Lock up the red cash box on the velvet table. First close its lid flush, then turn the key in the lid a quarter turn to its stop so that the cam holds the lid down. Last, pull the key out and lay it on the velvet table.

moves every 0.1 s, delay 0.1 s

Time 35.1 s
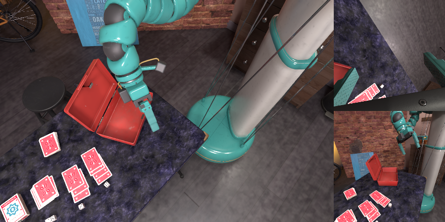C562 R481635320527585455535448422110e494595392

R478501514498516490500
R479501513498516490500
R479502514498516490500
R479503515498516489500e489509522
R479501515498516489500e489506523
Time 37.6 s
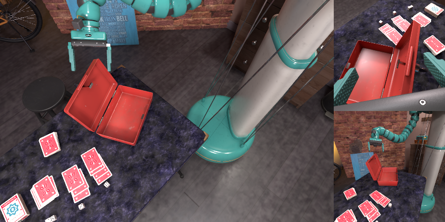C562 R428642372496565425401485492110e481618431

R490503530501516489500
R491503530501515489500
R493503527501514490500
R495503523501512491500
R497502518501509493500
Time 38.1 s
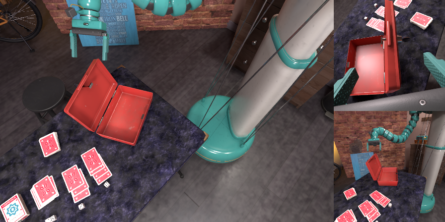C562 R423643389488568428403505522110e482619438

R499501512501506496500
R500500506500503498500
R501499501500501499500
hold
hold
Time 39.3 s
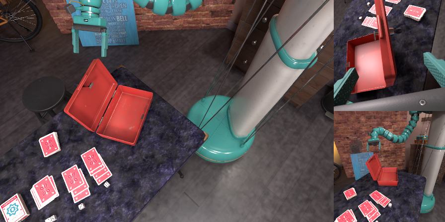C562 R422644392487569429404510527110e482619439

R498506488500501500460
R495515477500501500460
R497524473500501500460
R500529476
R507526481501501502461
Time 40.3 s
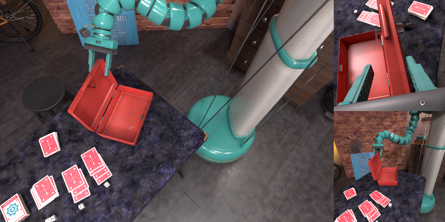C562 R433656379475572435404493529055e501625418

R535499494511501516500e558498460
R534503494511501516500e559502467
R532508494511501516500e560508475
R531510494511502517500
R531513494511502517500
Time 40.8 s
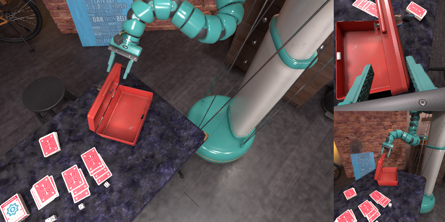C562 R450658377453572449412461527055e532628403

R530515494511503518500
R529520493511503518500
R528525494510504518500e562525510
R526529494508503516500
R522530494506502511500e539522515
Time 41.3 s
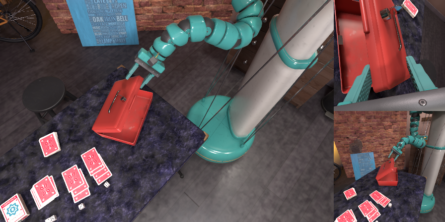C562 R463668375432563463427435522055e557639405

R517529496503501507500
R511527498501501503500
R510524499
R511517501
R512509503
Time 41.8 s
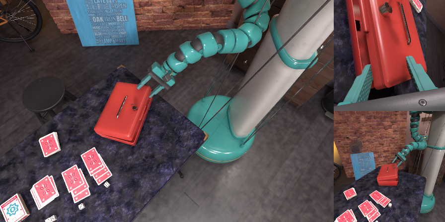C562 R471683374426559467433428520056e572648412

R512506504
R511500502499497499500e508499506
R509488499498492498500e500498508
R507480494498487495500e488501510
R504476490497484493500e477502509
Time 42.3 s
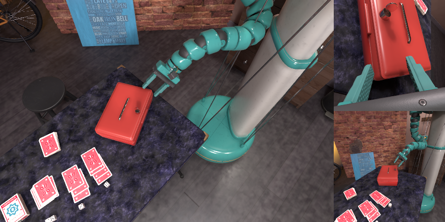C562 R476680374432561458429431515055e573648416

R500476489498482492500e466500504
R498479488499481492500e459496497
R496482487500481491500
R495486487500481490500
R494489488501481490500
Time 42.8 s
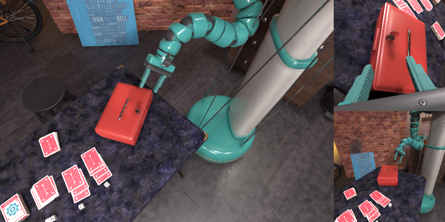C562 R475671369455567441419441494055e558647415

R493491488502481490500
R493494489503483490500
R493495492503487492500
R495498494503489493500e467485492
R495499494503490493500e475473483
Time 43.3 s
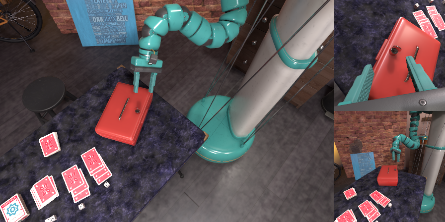C562 R471668364486575435416456467055e531639410

R494499493504489493500e474462478
R495499491505486492500e468458483
R493497492505486492500e462464494
R493497493505487492500
R493498494505488492500e457484513
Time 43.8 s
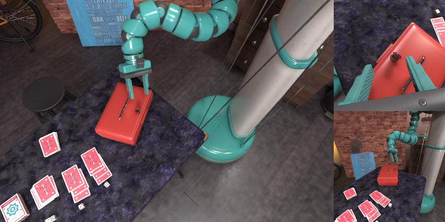C562 R467668359511580441421471446055e514622404

R493499494505488493500
R494500495505488493500e455496521
R494500495505489493500e452498523
R495502496504491494500
R497503499504493495500
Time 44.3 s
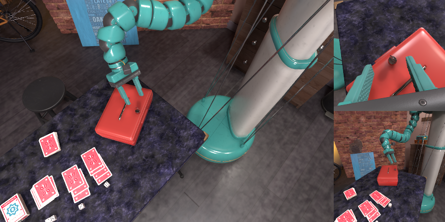C562 R464668356532583454432486428055e490618414

R498501498503494496500
R497502498503494495500
R497503498504494495500
R495500498504495496500
R496498498503496496500
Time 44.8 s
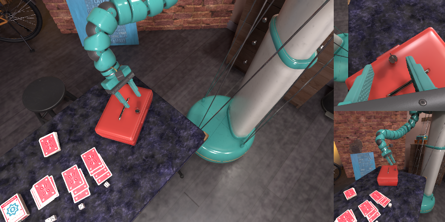C562 R462670355544583464440497420055e472609417

R497498498502497497500
R498498498501498499500
hold
hold
hold
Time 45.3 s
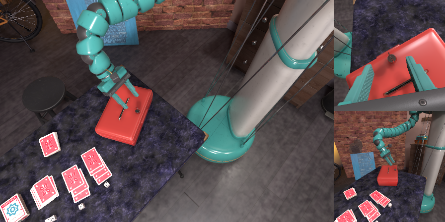C562 R461669355547582467443500418055e468605415

hold
R504508496500500500475e496493497
R507516493e495490494
R509519492e499498492
R509517493e502506493
R508514494
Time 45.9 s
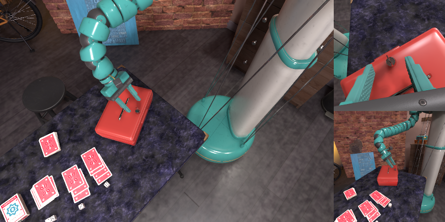C562 R463676352548582467443500418031e468605412

R505509497
R503504498
hold
hold
hold
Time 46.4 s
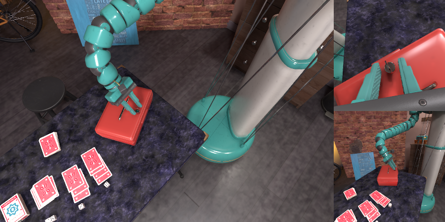C562 R465680351547582467443500418030e468606411

hold
hold
hold
hold
R501499500500500500470
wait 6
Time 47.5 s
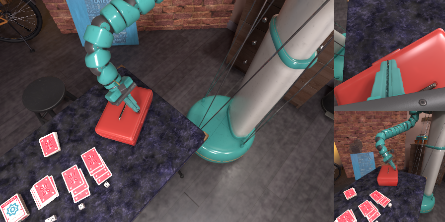C562 R465679351547582467443500418001e468606411

Re505509501
Re508517500
R501499499e509518499
Re508517498
Re507515497
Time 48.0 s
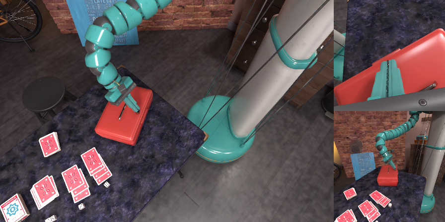C562 R465679351547582468443500418001e471611411

Re506513497
hold
Re504508498
R501500500
Re503509497
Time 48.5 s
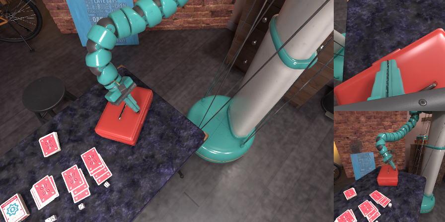C562 R465679351547582467443500418001e474618409

hold
hold
Re501505499
hold
hold
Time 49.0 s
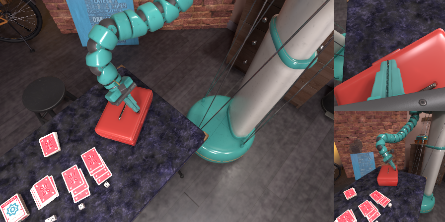C562 R465679351547582467443500418001e475621408

hold
Re501504498
hold
hold
R501500500
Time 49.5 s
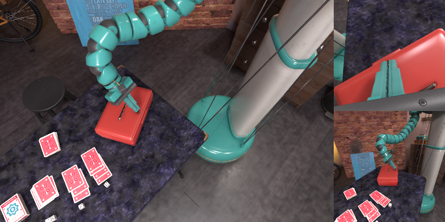C562 R465679351547582467443500418001e476623408

hold
hold
hold
hold
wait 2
Re502497497
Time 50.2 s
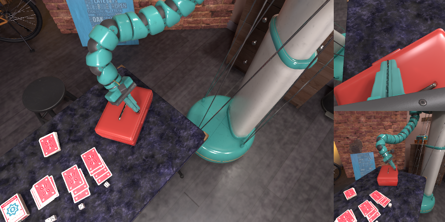C562 R465679351547582467443500418001e476623408

hold
hold
R501499500e502494496
Re502493496
R501499500
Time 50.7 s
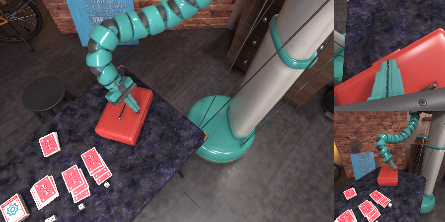C562 R465680351547582467443500418001e477621407

Re502493496
R501499501
Re502492494
R501499500500502500500
R501499500500506500500
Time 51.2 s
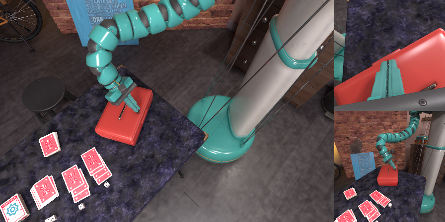C562 R465680351547582467442500419001e478619405

R501499500500510500500e507508512
R500499500500515501500
R500499500500518501500
R501500500500520500500
R500499500500520499500
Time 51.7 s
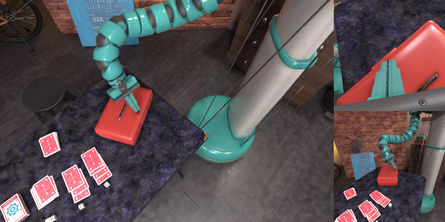C562 R465680351535582455422499437001e483626416

R500499500500520499500
R500499500500520499500
R501499500500520499500
R501499500499520499500
R501499499500520500500
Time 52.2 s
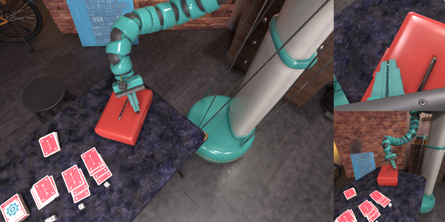C562 R465680351519582446406500466001e487631426

R500499499500520500500
R500499499500519499500
R500499500499519499500
R500499500500520500500
R500499500500520500500
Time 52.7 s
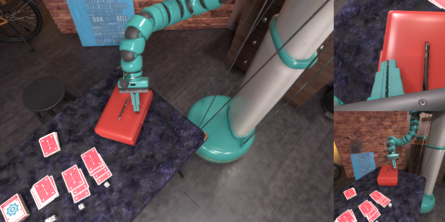C562 R464680351499582442400500501001e493634434

R500499500500519499500
R500499500500519499500e508502501
R500499500500520500500
R500499500500520500500
R500499500500520500500e510505493
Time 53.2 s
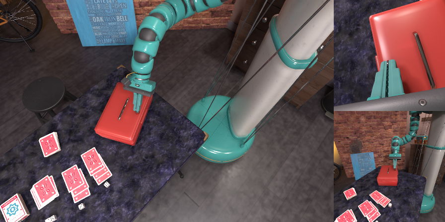C562 R464679351476582448408500540001e499634436

R500499500500520500500
R499499500499520500500
R499499499499517500500
R500499499500513500500
R500499499500504500500
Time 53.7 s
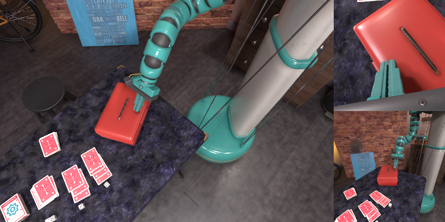C562 R464680351462582458426500567001e503636430

R500499499499494500500
R500499499499486500500
R501499500500482500500
R501499500500480501500
R501499500500480501500
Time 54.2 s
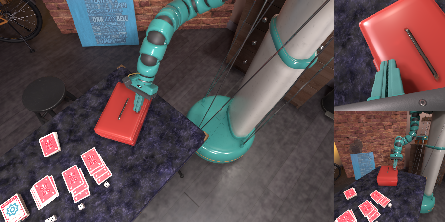C562 R464680351473582450412501548001e500636434

R501499500500482501500
R501499500500486501500
R501498500500492501500
R501495500501497500500
R501491500501499500500
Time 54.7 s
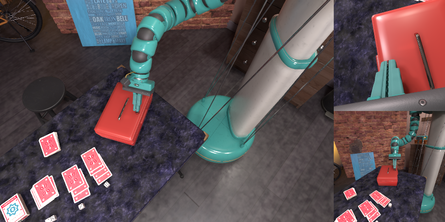C562 R464679351484582445404500529001e498636436

R501488500
R501488500
R501491500
R501494499
hold
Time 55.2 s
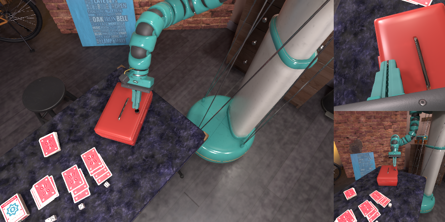C562 R464674351484582445404500529001e497634436

hold
hold
R514498495501498505500
R526497491503495510500
R536500488505493514500
R538507488505493515500
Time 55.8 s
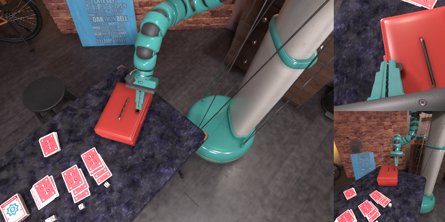C562 R471673349478582447404490524001e501633434

R539515487505493516500e526513490
R535522489505493515500e526517488
R531530491505493515500
R526534493505493514500
R519536495505494512500
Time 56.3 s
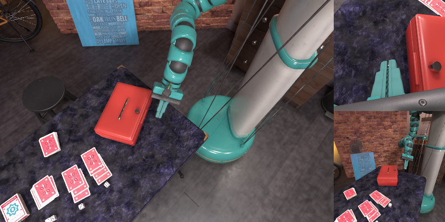C562 R489685343462578450408462510001e514641430

R511533497504496510500
R505527499502497507500
R503519500501498505500
R502512500
R501508500
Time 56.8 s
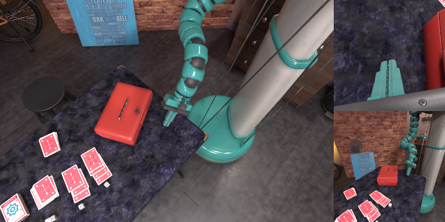C562 R493699342454574451414449502001e519648429

hold
hold
R501500499
R501500499
hold
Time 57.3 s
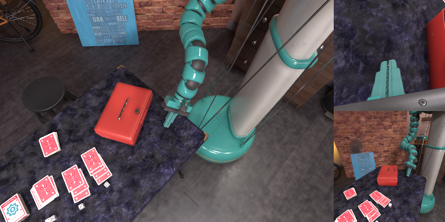C562 R493701342454574451414449503001e520649429

R501499500501500500519
hold
R500500499500500500500
R500500499
hold
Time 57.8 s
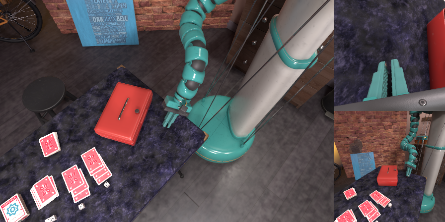C562 R493701342454574451414449502020e520649429

hold
R503497501
R505492504
R508484508
R511477511
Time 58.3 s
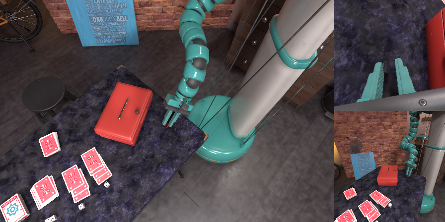C562 R494697344454574451414449502020e519647431

R514471513e503493511
R514467514e504493511
R512469512
R509476508
R505485504
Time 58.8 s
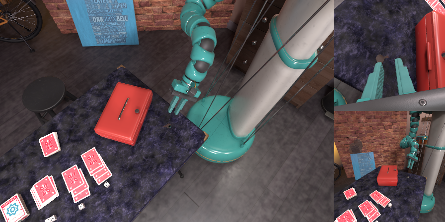C562 R501682351454574451414449502020e521643436

R502493501
hold
hold
R501500500
hold
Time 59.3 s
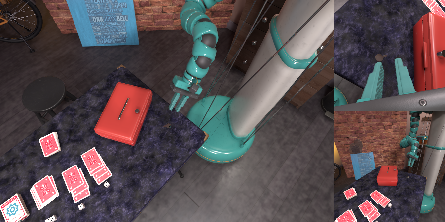C562 R501680351454574451414449502020e521642436

hold
hold
hold
hold
hold
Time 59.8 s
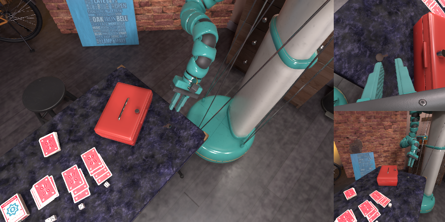C562 R501680351454574451414449502020e521642436

done
